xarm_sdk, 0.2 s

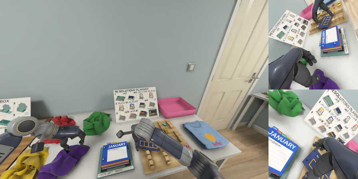R 487 -102 115, 0 0 -100, 100 -1 0, 96, tips 15 -11 124, 21 101 126, 4 100 125, -12 101 122, -28 102 104. L 491 220 154, 0 0 -100, -50 87 0, 34, tips 15 -22 124, 24 -71 126, 6 -71 125, -10 -40 66, -21 -39 60. Base. Head -12 24. Camera 124 -17 615, 89 -19 -41, -21 -98 0
right.set_servo_cartesian([487.4, -102.0, 114.6, -180.0, 0.2, 89.7])
right.set_gripper_position(850)
right.move_thumb(15.0, -10.6, 123.5)
right.move_index(21.4, 100.8, 125.8)
right.move_middle(3.7, 100.3, 125.4)
right.move_ring(-12.4, 101.1, 121.9)
right.move_little(-27.8, 101.8, 103.7)
left.set_servo_cartesian([491.2, 219.8, 153.8, -179.9, 0.2, -149.9])
left.set_gripper_position(302)
left.move_thumb(14.6, -22.2, 124.2)
left.move_index(24.0, -71.3, 125.5)
left.move_middle(6.1, -71.3, 125.4)
left.move_ring(-9.6, -40.1, 66.2)
left.move_little(-21.1, -38.9, 59.9)
base.move(0.0, 0.0, 0.0)
head.move(-12.0, 24.0)

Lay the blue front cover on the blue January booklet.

right.set_servo_cartesian([486.9, -103.4, 114.1, -179.9, 0.3, 89.7])
right.set_gripper_position(846)
right.move_thumb(15.0, -9.6, 123.5)
right.move_index(21.4, 102.8, 124.8)
right.move_middle(3.7, 105.3, 125.4)
right.move_ring(-12.4, 105.1, 121.9)
right.move_little(-27.8, 103.8, 102.7)
left.set_servo_cartesian([490.8, 218.6, 154.3, -180.0, 0.2, -149.9])
left.set_gripper_position(300)
left.move_thumb(14.7, -22.3, 124.2)
left.move_index(23.9, -70.9, 125.5)
left.move_middle(6.1, -71.4, 125.3)
left.move_ring(-9.6, -40.1, 66.3)
left.move_little(-20.8, -38.9, 59.9)
